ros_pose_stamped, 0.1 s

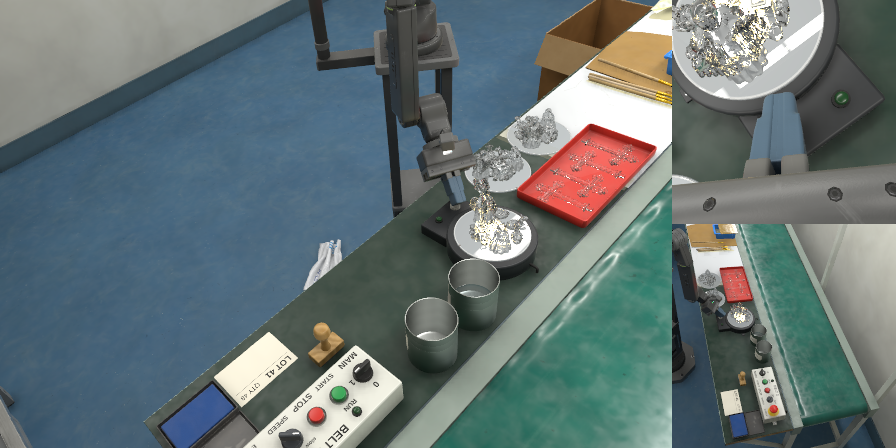R 439 47 805, 73 21 -65, 28 -96 0, 0. Camera 1250 -68 1550, -71 -11 -69, -3 99 -14
pose: {position: {x: 0.4386, y: 0.0469, z: 0.8048}, orientation: {x: -0.898, y: -0.129, z: -0.416, w: 0.058}}
gripper: {position: 0.0000}

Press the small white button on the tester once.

pose: {position: {x: 0.4386, y: 0.0469, z: 0.7983}, orientation: {x: -0.899, y: -0.128, z: -0.415, w: 0.058}}
gripper: {position: 0.0004}
